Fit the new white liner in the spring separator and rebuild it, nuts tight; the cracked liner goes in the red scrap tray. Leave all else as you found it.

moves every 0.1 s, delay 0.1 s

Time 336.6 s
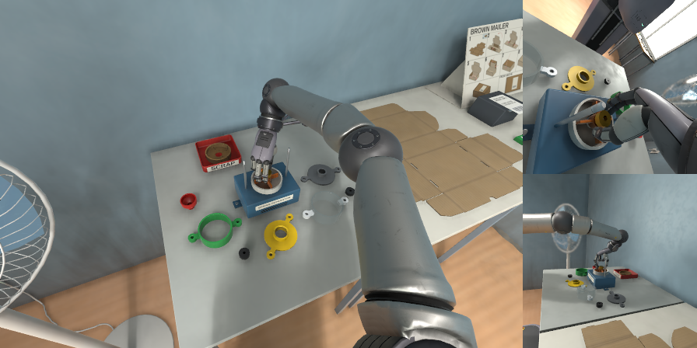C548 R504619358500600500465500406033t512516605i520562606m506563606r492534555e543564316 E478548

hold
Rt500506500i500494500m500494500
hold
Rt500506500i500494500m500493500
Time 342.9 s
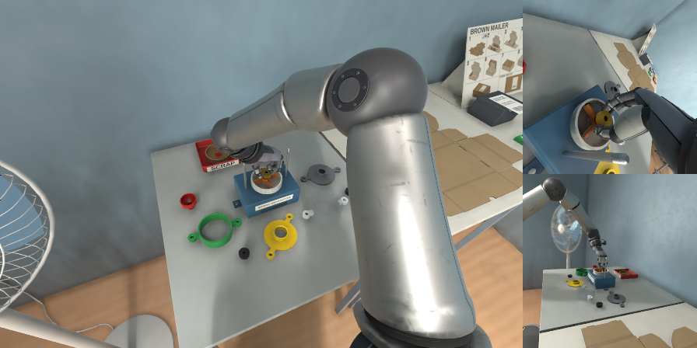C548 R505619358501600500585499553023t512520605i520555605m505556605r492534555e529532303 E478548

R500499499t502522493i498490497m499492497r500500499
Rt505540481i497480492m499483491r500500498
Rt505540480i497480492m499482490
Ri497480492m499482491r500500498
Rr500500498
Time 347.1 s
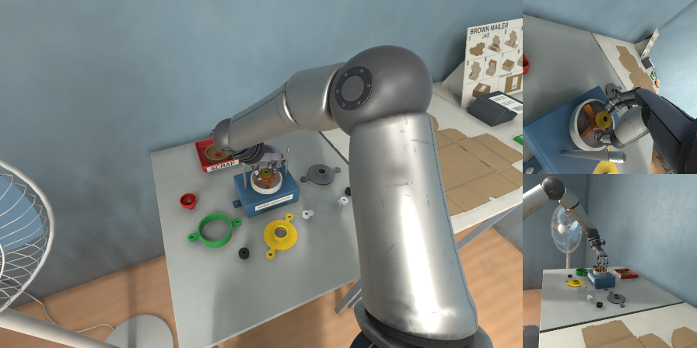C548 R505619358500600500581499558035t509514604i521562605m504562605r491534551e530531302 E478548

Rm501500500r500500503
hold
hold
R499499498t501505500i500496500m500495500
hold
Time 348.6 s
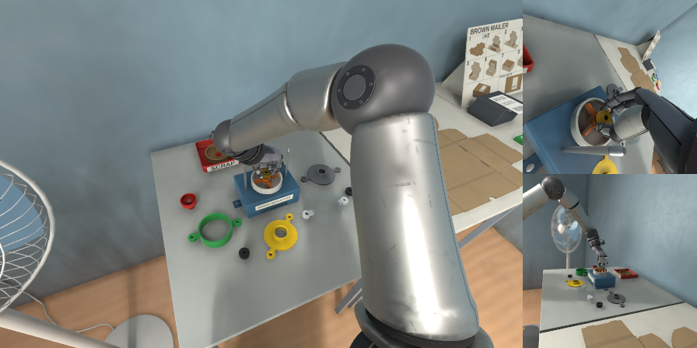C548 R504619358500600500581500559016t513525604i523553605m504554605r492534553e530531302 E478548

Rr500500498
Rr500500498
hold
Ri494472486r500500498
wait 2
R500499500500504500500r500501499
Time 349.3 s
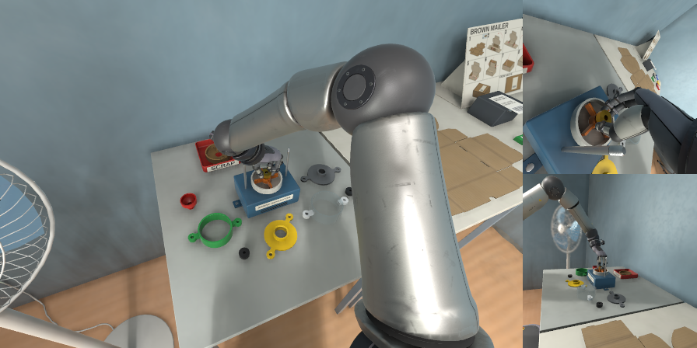C548 R504619358500600500580499559016t513525604i521554605m504554605r492534549e530531302 E478548

R500499499500509501500
R500499499500513500500
R500499499500514500500
R501499499500515500500i495472485r500501499e496507505
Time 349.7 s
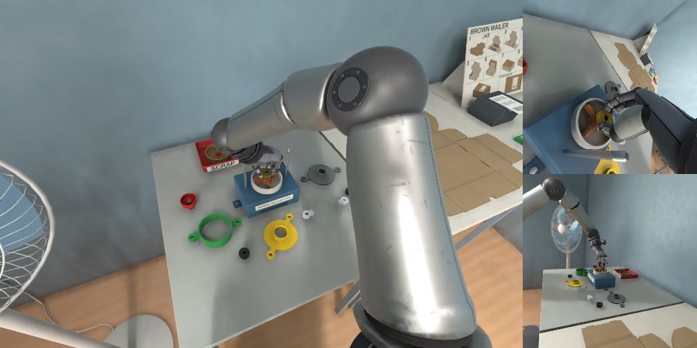C548 R504619358500600500585500552016t512525604i521554605m504554605r492535548e529531302 E478548

R501499499500515500500
R501499498500515500500
R501499498499515500500
R501499498499515500500
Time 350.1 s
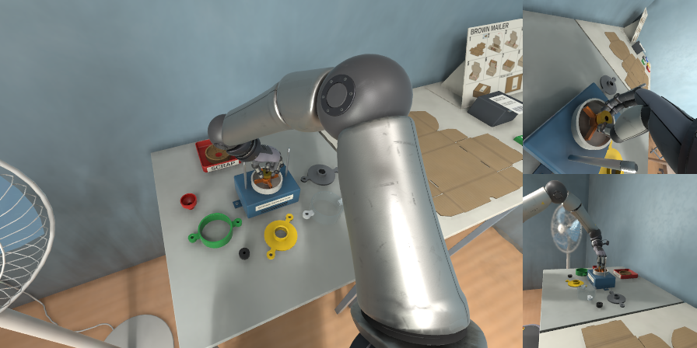C548 R504620358500600501593500538016t509525604i521553605m505555605r492536547e527533304 E478548

R501499497500514500500
R501499497500511500500
hold
Rt516548463i495474486m498471482
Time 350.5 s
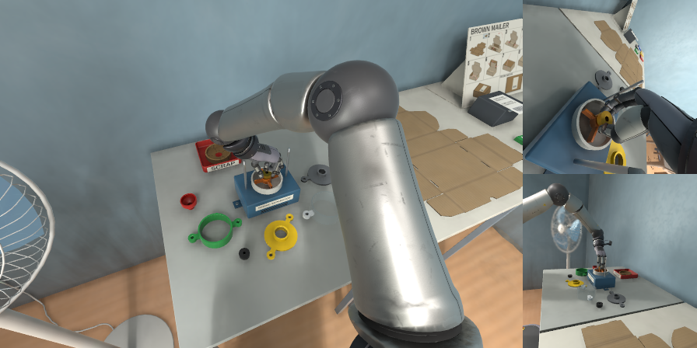C548 R504620358500600500597500525016t506525603i521552605m505555605r492536547e525535304 E478548

hold
hold
Rt517549462
hold
hold
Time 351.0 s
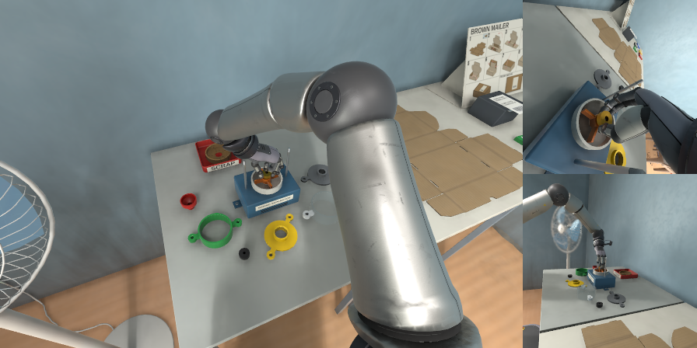C548 R504620358500600500597500523016t507525604i522552604m506555605r492536547e525536305 E478548

R501498497500503500500
R501498497500506500500t517549461i494473485
R501499497500509500500
R501499497500509500500
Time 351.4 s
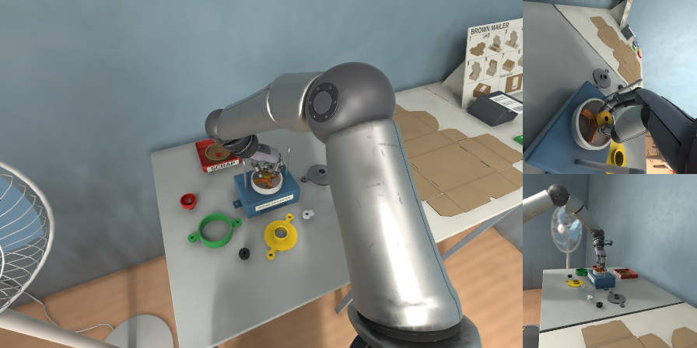C548 R504619358500600500598500520016t508525604i522552605m506555605r492536547e525536305 E478548

R501499497500507500500
hold
hold
Rt518549460m498471481
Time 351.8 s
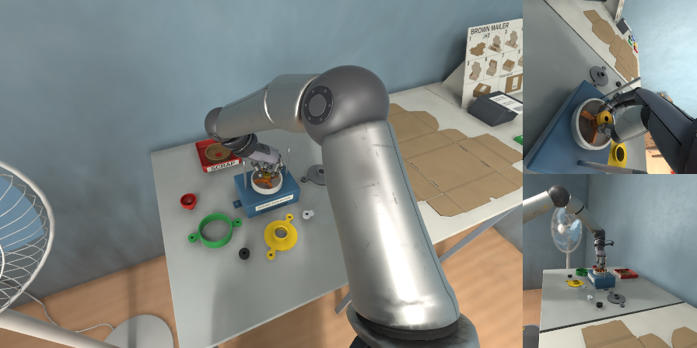C548 R504619358500600500599500514016t508525604i522552605m506555605r492536547e524537305 E478548

hold
hold
hold
hold
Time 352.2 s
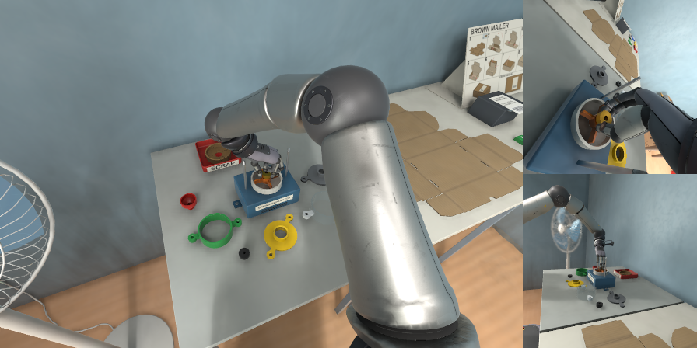C548 R504620358500600500599500514016t512524604i522553605m504554605r492536547e524537305 E478548

R500498498500504500500i495471484m499473483
R500498498500507500500
R500499498500509500500
R500499497500510500500
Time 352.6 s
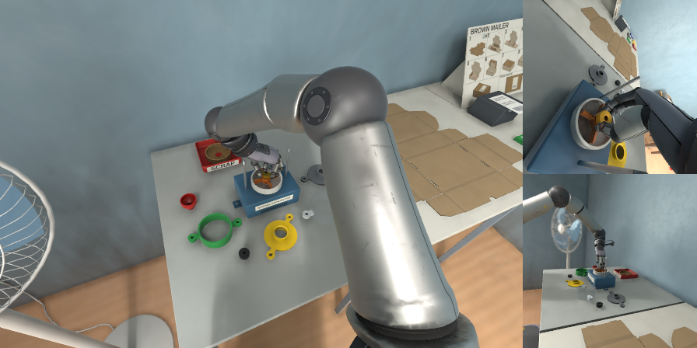C548 R504619358500600500599500510017t512524604i520553605m505554605r492536547e523537305 E478548

hold
hold
hold
hold
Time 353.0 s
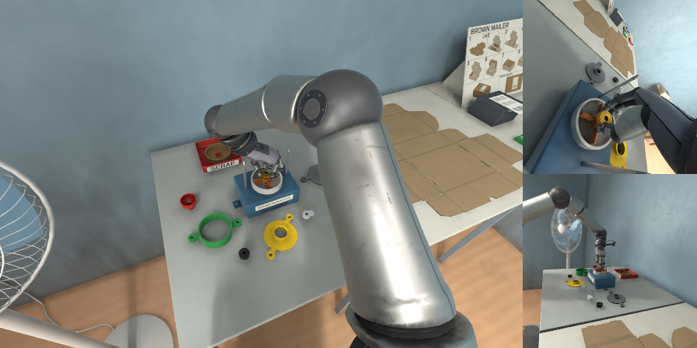C548 R504619358500600500600500504017t510524604i520553605m505555605r492536547e523538306 E478548

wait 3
R500499497500505500500
R500499497499508500500
R500499497499510500500e500507503
R500499497500510500500
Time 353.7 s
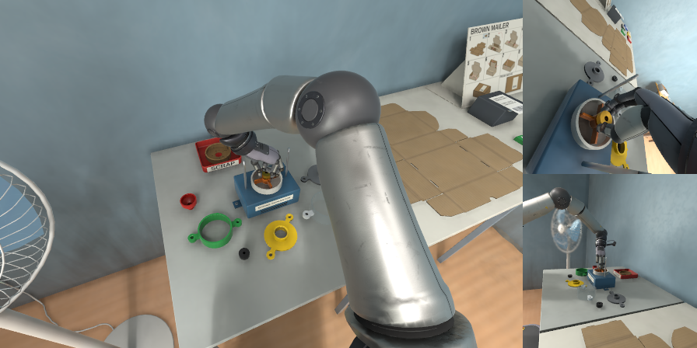C548 R504619358500600500600500500017t509525604i520553605m505555605r492536547e522539306 E478548

R500499496500508500500
hold
hold
hold
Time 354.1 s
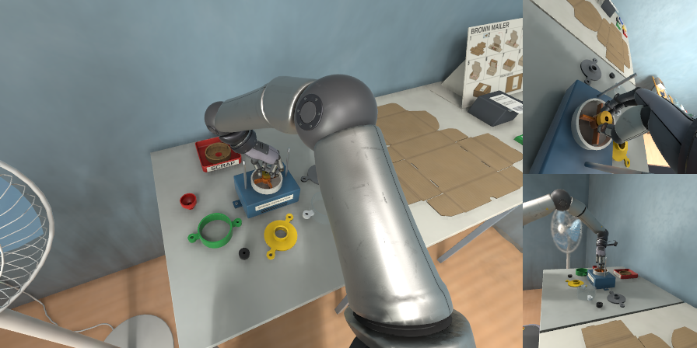C548 R504619358500600501600500494016t508525604i520552605m505555605r492536547e522540306 E478548

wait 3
R500498496499505500500m498471482
R500498496499508500500
R500499496500510500500
R499499496500510500500
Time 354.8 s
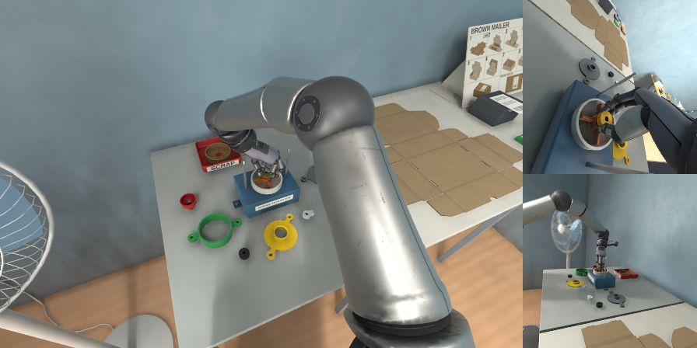C548 R504619358500600500599500490016t507525604i520552605m505555605r492536547e522541307 E478548

R499498495500508500500
hold
hold
hold
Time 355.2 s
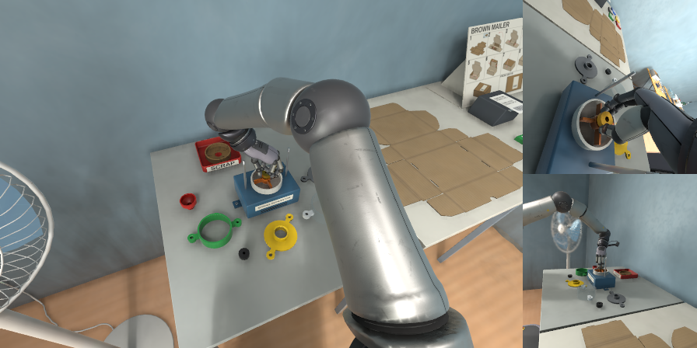C548 R504619358501600501599500483016t505525603i520551605m506555605r492536547e521542307 E478548

hold
hold
Rt521549460m498470481
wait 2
R499499495499505501500
R499499495499508501500
R499499495500510501500
R499498495500510500500
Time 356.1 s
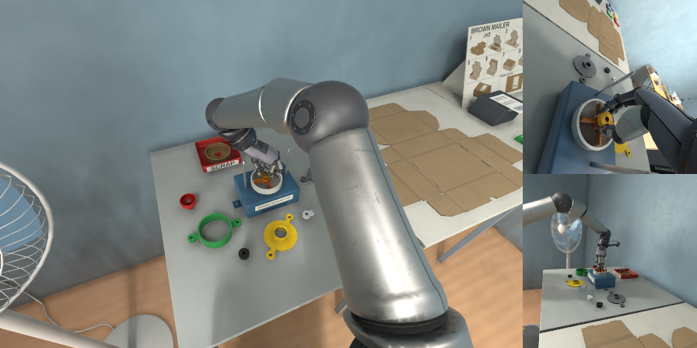C548 R504619358500600500598500479016t505525603i520551605m506556605r492536547e521542307 E478548

R499498495500508500500
hold
hold
Rt523549460i496474485m499469480
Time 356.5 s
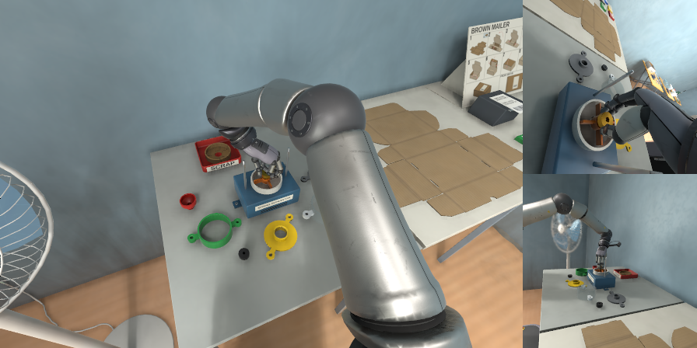C548 R505619358500600501596500473015t503525603i520550604m506556605r492536547e520543307 E478548

hold
hold
R498498494
Rm501471482
hold
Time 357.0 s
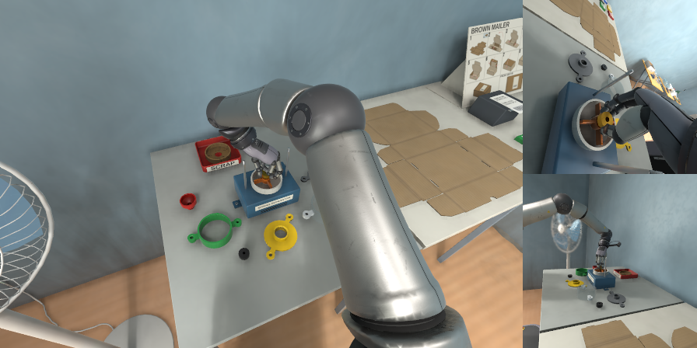C548 R504619358500600501596500473014t503526603i521550604m503555605r492536547e520543307 E478548

hold
R499498495499504501500
R499498495499507501500
R499498495499510501500
R498498495499510500500
R498498495500508500500
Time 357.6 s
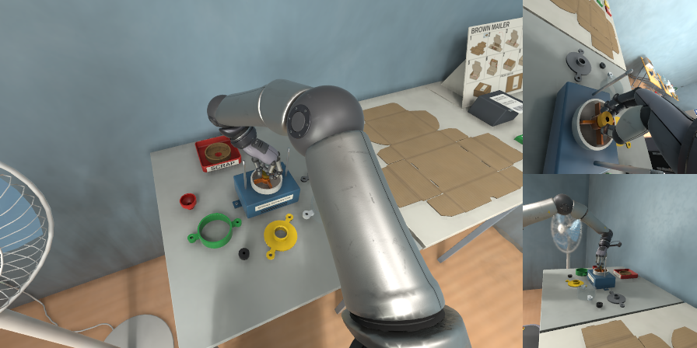C548 R505619358500600500595500468014t502526603i521550604m503555605r492536547e520544308 E478548

hold
hold
hold
hold
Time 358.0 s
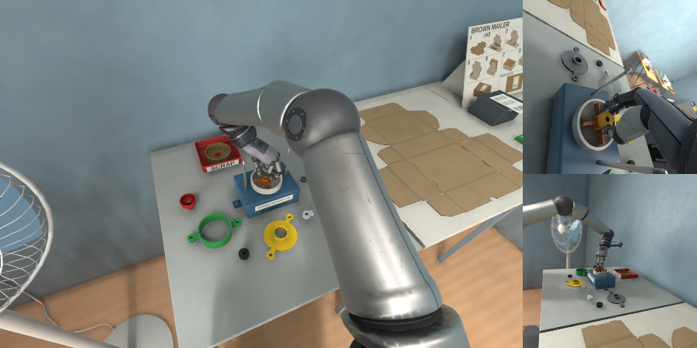C548 R504619357501600500593499463013t502527602i521552605m503554605r492536547e519545308 E478548

Ri495470483m501475484
Rt517546462i496466481m501483488
Rt515543465i497464480m500494497
hold
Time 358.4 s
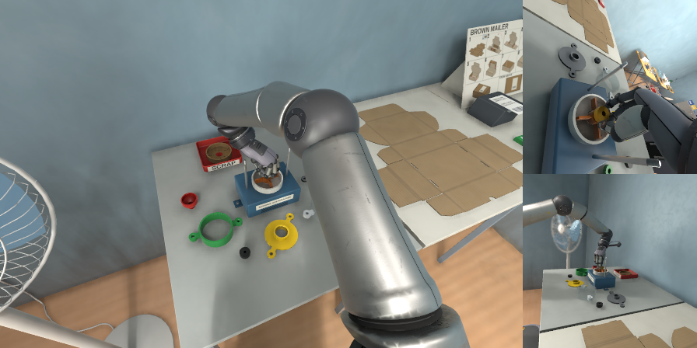C548 R504619357500600500592500462005t511529603i520558606m504535595r492536547e520545309 E478548

hold
R504499503500497500500t509527487i498480493m500498499
R504499504501491500500t500501500i501500500m500500499e506496500
R504499504501475500500t500499500i501502500m500502500
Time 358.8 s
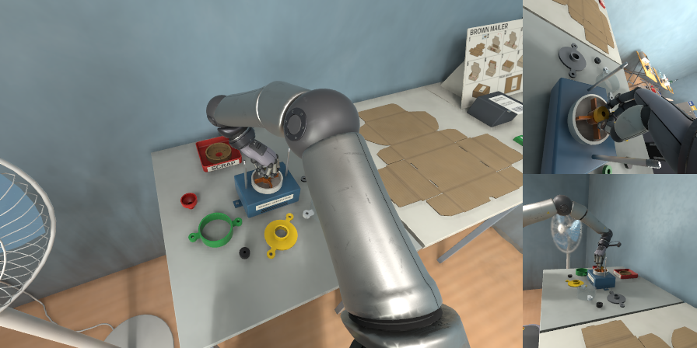C548 R504619357500600499593500464006t511528603i519558606m504534596r492536547e520545309 E478548

R504499504501459500500t500499499i500503500m500504501
R503498504501446500500t500498499i500503500m500506502e517470487
R504498504500440500500t501492500i500506500m499516507r500499502e523469486
R504498503500437500500t501491501i500507499m500528511r500499504e528470485
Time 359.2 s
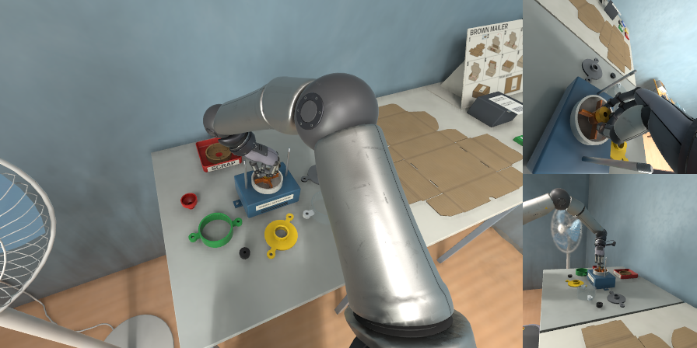C548 R504620357500600500600500506010t511525603i520563606m504533593r492536547e523539307 E478548

R504498502500439500500i500504499m501535512r500498505e530473486
R500501498499455500500i500499499m501535509r500499505
R499503498499474500500i500495500m502534507r500499504
R500505500i500495500m502531506r500500503
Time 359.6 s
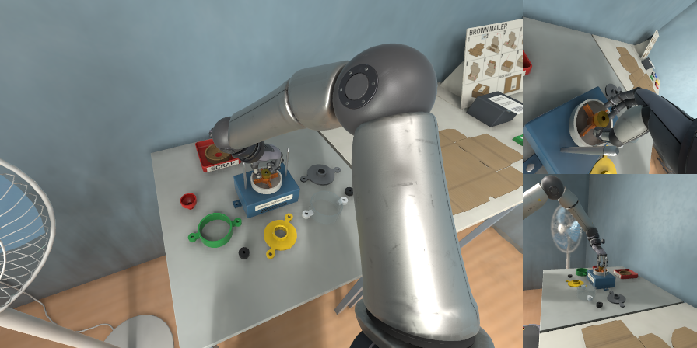C548 R504618358500600501579499561032t512517604i520567605m505556600r492534553e531531303 E478548

Rm502514503
Rm500489500
Rt501500501m499482500
hold
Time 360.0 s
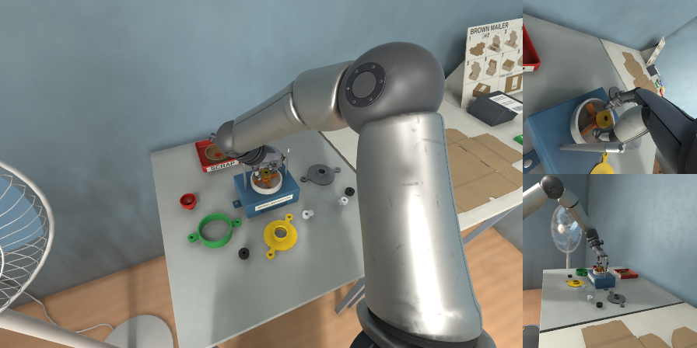C548 R504619358500600500576500565039t512516604i520563605m506573606r492534555e532530302 E478548

Rm499493499
Rm500497499
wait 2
R500500499t500505500i500495500m500495500
R501500500
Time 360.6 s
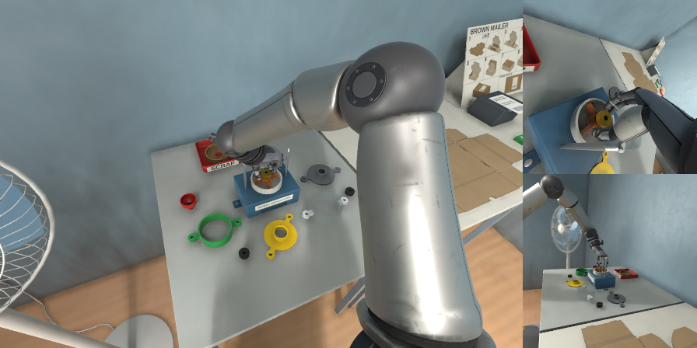C548 R504619358500600500576500565034t513516605i520563605m505562605r492534555e532530302 E478548

Rt500506499i500495500m500495500
Rt500506500i500495500m500495500
Rt500503500i500495500m500495500
Rt500499500i500497500m500495500
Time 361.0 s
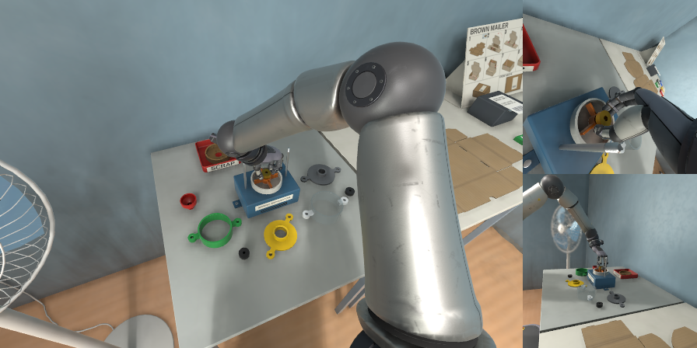C548 R505620358500600500576500565023t513521605i520557605m505556605r492534555e532530302 E478548

Rt501512497i499495499m500495498
Rt504534485i498485494m499486493r500500498
Rt507549468i497476488m499478486
Rt509550463i496473486m498475484r500500497
Rt509550463i496472486m499474484
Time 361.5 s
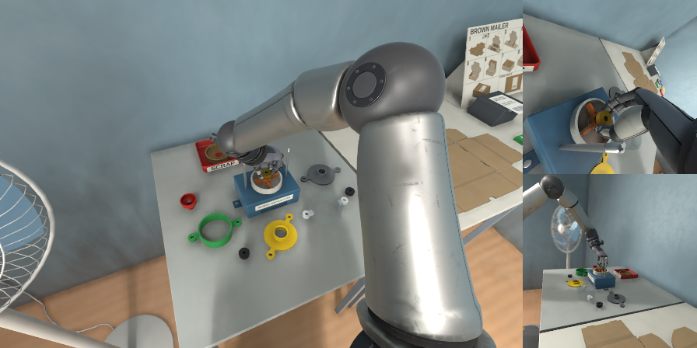C548 R505620358500600500576500565018t512524604i519554605m504554605r492534554e532530302 E478548

Rt510549463r500500498
Rr500500498
Rr500500498
hold
Rr500500498
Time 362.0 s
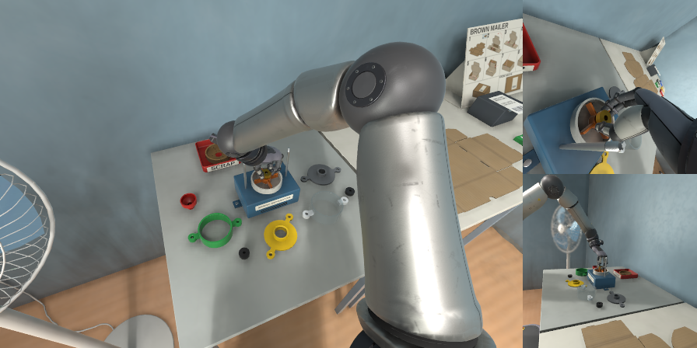C548 R505620358500600500576500565017t513524604i521554605m505554604r492534550e532530302 E478548

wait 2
R500499500500505500500r500501499
R500499500500510500500
R500499500500514500500
R500499500501515500500
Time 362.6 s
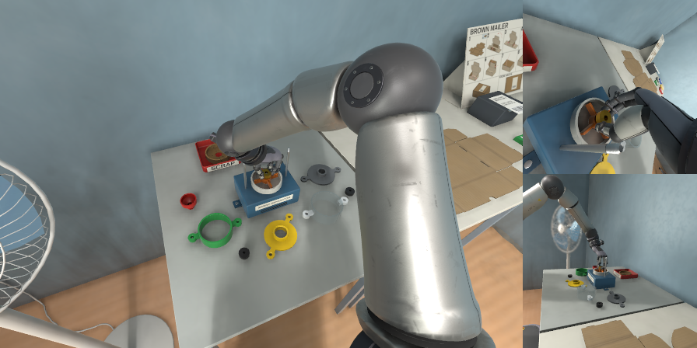C548 R505620358500600500578500562017t512524604i521553605m505554604r492535548e531530302 E478548

R500499499501516500500r500501499
R500499499500515500500
R500499499500511499500
hold
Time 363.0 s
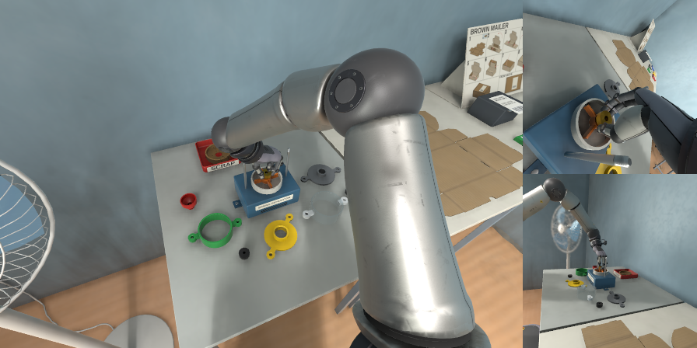C548 R504620358500600500588500548016t508524604i522552605m506554605r492536547e528532303 E478548

Rt515549462
hold
R501499498
hold
Rt517549462m498472483
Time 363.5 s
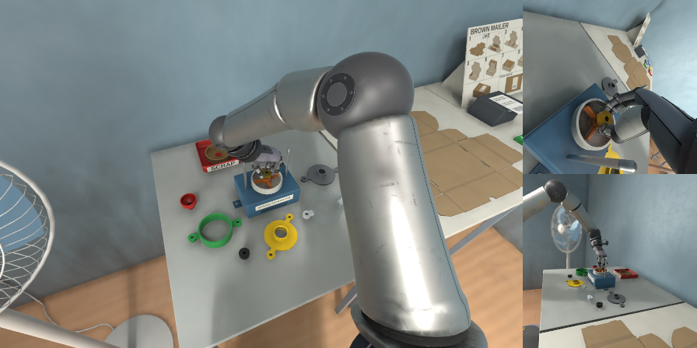C548 R504620358500600500590499544016t507525604i522552605m505555605r492536547e527533303 E478548

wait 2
R501499498500503500500
R501499498500506500500
R501499498500509500500t517549461i494473486
R501499498500510500500
Re501505503
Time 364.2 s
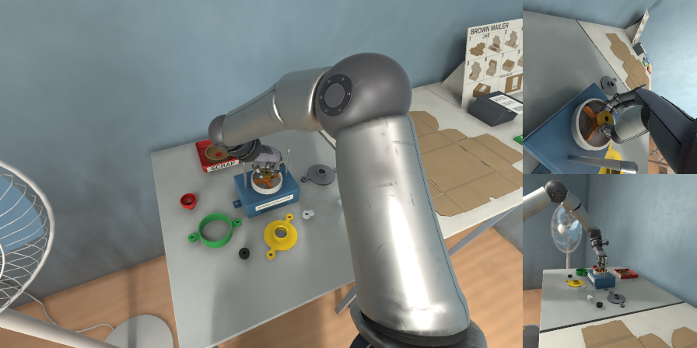C548 R504620358500600500592500540016t507525604i522552605m505555605r492536547e527533303 E478548

Rt517549461i494471483m500475484
hold
hold
Ri495469483m500477486
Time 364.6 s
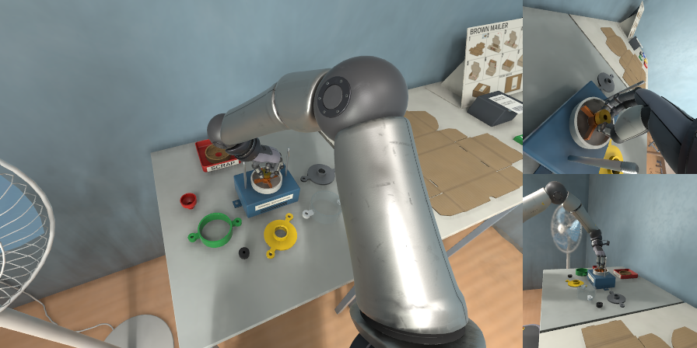C548 R505620358501600500594499535015t510525604i521554605m504551604r492536547e527534304 E478548

hold
hold
R499499501500504500500
R499499501500507500500
R499499501500509500500
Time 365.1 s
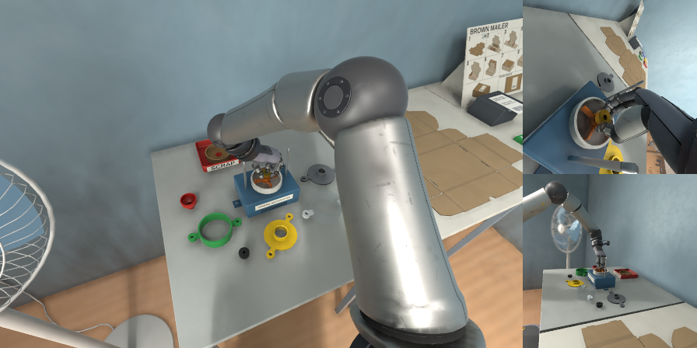C548 R505620358501600500594500533015t510525604i520554605m504551604r492536547e527534305 E478548

R499499501500509501500
R499499501500507501500
hold
hold
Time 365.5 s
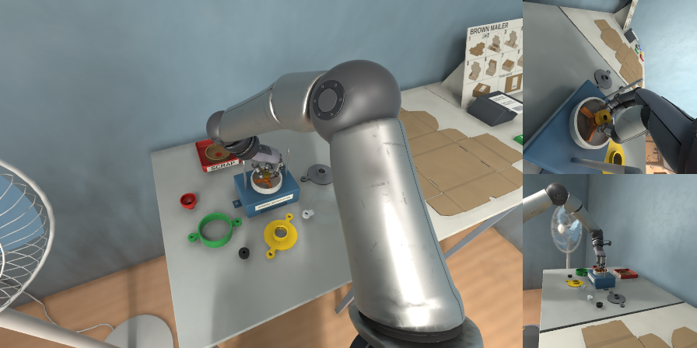C548 R505620358500600500597500525015t508525604i520554605m505552604r492536547e525535305 E478548

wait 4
Rt512530486i497483493m500487494
Rt500499500i500499500m500499500
Rt500499500i500501500m500501500
Rt500498500i500503500m500502500
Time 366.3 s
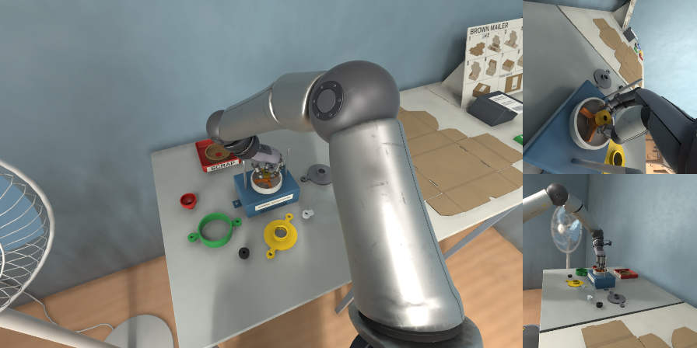C548 R505619358500600500597500524018t507523604i521555605m505553605r492536547e525535305 E478548

Rt501498500i500504500m500503500
Rt503493500i500508500m500508500r500499502
Rt505491500i500508500m500511500r500499504
R500499499t504495500i499503500m500508500r500499504
